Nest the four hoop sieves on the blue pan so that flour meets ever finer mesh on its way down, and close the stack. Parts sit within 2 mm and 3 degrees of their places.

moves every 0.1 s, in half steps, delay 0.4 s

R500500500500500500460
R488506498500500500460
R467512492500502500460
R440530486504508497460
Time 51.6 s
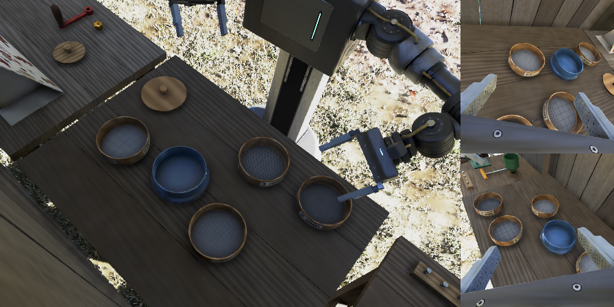C559 R493651430521556420412476460110e427627515 L567671347418556486473483595110e673663373

R419550481507514495460
R406566478511524492500
R402574479513530492500
R405578481515536490500
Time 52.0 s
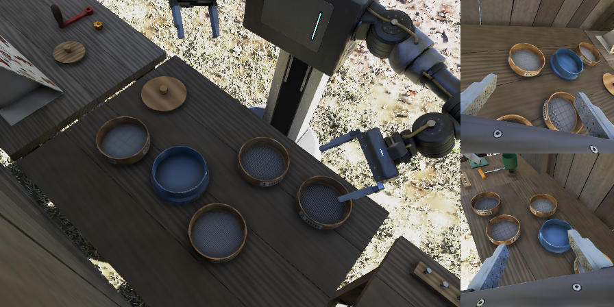C559 R488653429520556420411476461070e426631517 L567671347418556486473483595110e674663373

R407580480517538490500
R409582480517538490500e497524494
R409582482517536490500e500510498
R409584482517538490500e499514492
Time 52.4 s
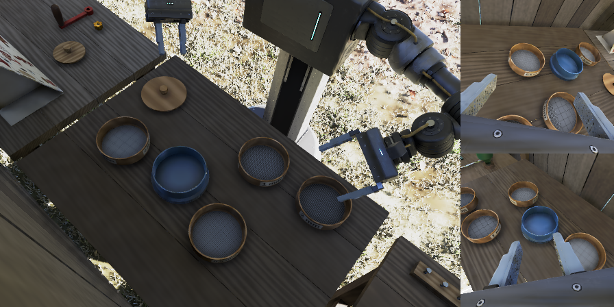C559 R469667425509562422404484476044e423641520 L567671347418556486473483595110e674663373

R411582484517538490500e500520482
R415584483517538492500
R413584482517538492500 L500500500
R417586481517536490500
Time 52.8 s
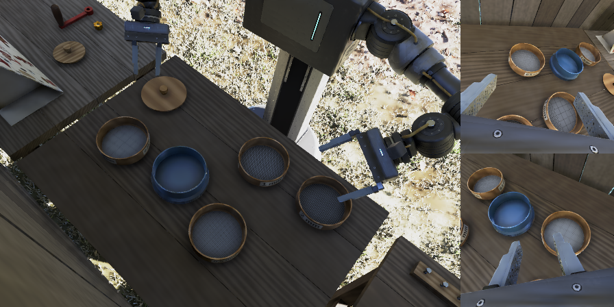C559 R449685420494572431400494502044e423645519 L567671347418556486473483595110e673663373

R418588479515532490500
R424584478509524495500
R435576479506516497500
R453558480
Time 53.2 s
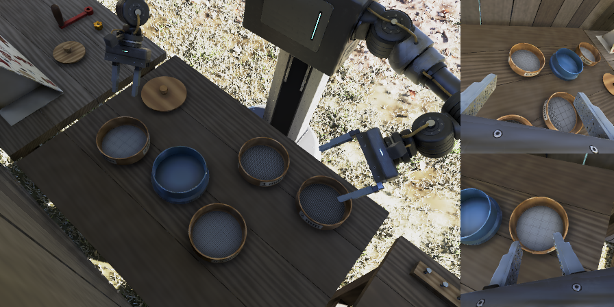C559 R435700417485579441403498523044e423651514 L567671347418556486473483595110e674663373

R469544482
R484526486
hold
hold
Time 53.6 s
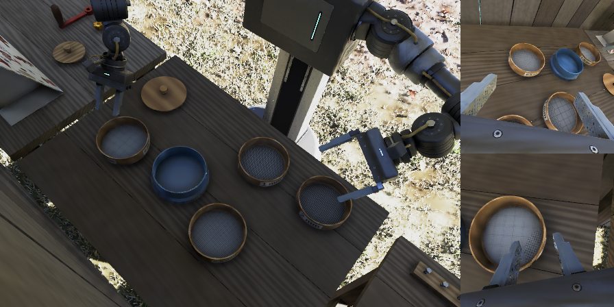C559 R422715413481583447406500535044e423658509 L567671347418556486473483595110e674663373

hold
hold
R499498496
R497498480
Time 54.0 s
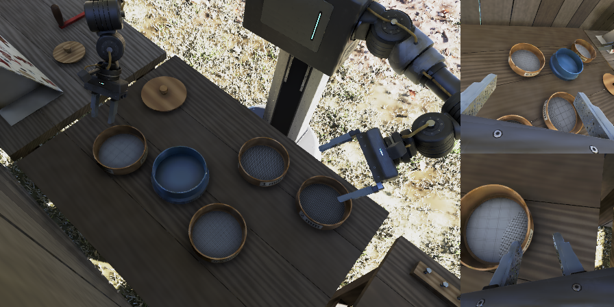C559 R420718411480583447406500535044e424660508 L567671347418556486473483595110e674663373

R496496458
R495498434
R493502420
R490520429
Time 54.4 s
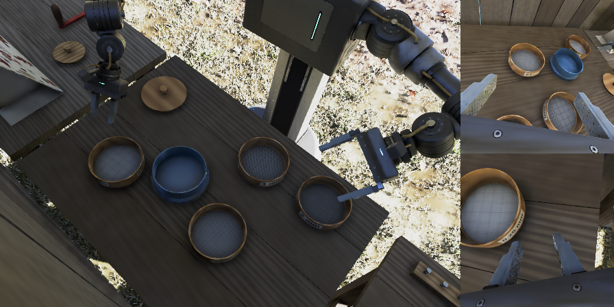C559 R419718410480582447406500535044e424660507 L567671347418556486473483595110e674663373

R487536445
R487546463
R488542473
R493532481
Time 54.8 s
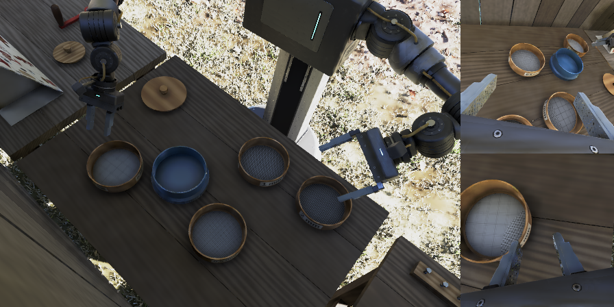C559 R418719396481583447406500535044e428660494 L567671347418556486473483595110e674663373

R496520486500500500460
R497512492500500500460
R497506496500500500460
R498504500500502500466
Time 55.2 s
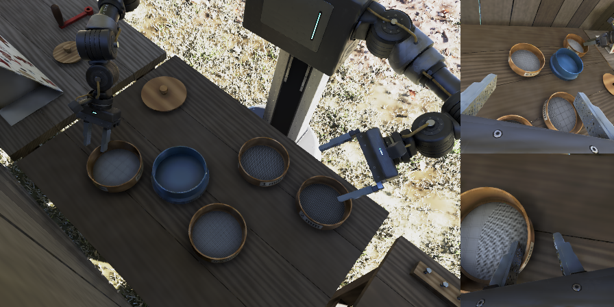C559 R416727391480583447406500535044e431665488 L567671347418556486473483595110e673663373

hold
R500502500500500500500
hold
hold
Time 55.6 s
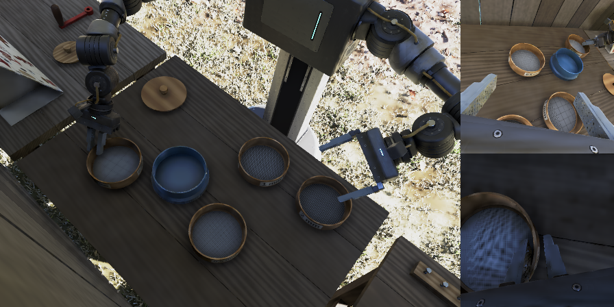C559 R416729389480583447406500535006e432665487 L567671347418556486473483595110e674663373

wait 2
R500478500
R504452499
R514416496
R527400494
R553400487500498500500e509434481
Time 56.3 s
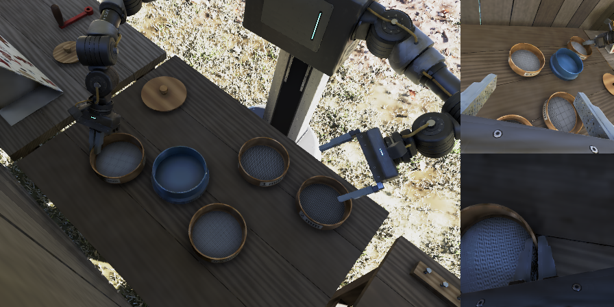C559 R416728389480583448406500535005e432665487 L567671347418556486473483595110e674663373

R576422480
R597456475
R611484471
R613510473500498500500
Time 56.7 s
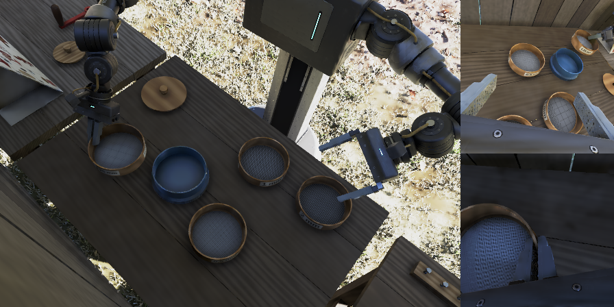C559 R421711388480582447406500535005e432655485 L567671347418556486473483595110e673663373

R611524473
R600530476
R588530478500498498500
R565522485
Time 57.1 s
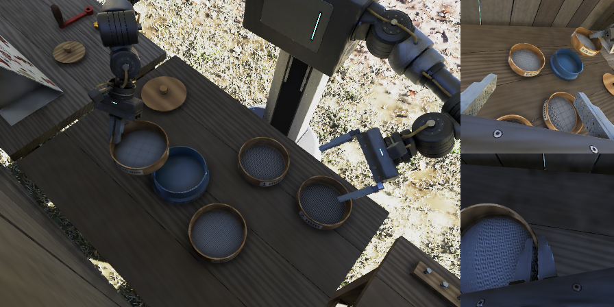C559 R444706382480582447406500534005e437651477 L567671347418556486473483595110e673663372

R547516490
R524508495
hold
R500500500
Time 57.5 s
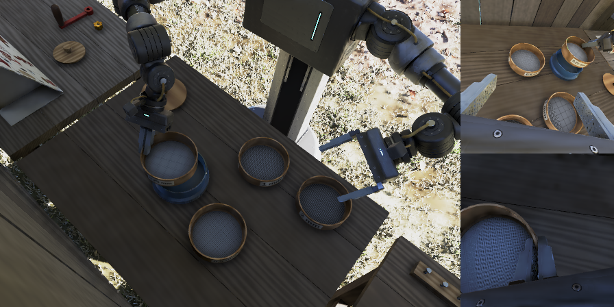C559 R458711379481583447406500533005e443654469 L567671347418556486473483595110e673663372

hold
hold
R500502500
R500506500
R498510500
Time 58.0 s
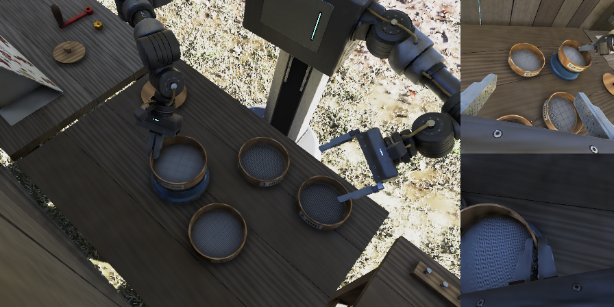C559 R461713378482583447406500533005e444655467 L567671347418556486473483595110e673663373

R498512500
R500512502
R500512502
R502512502
R500512500
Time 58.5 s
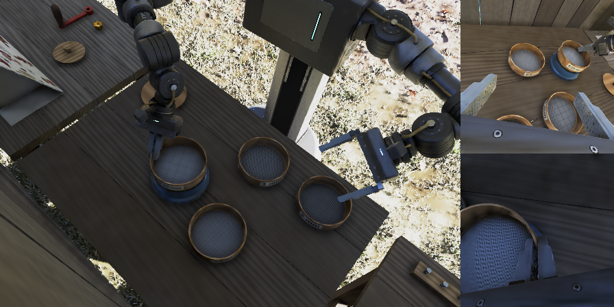C559 R461714378482583447406500533005e444656468 L567671347418556486473483595110e673663373

R502510500
hold
R502502500
hold
